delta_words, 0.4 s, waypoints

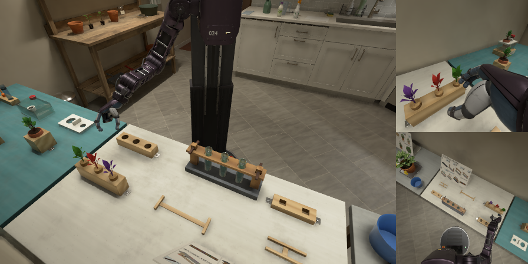R -360 522 626, 8 79 -60, -99 -1 -14, 50, tips 13 8 104, 20 71 105, 6 71 105, -9 34 55, -18 33 50. Base. Camera 724, 0 66 75, 100 0 0

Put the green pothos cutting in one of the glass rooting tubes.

R left 100 down 90 near 28 tipnear 1 cw 24 open 1t500502500i500499500m500500500l500500500 B500500500
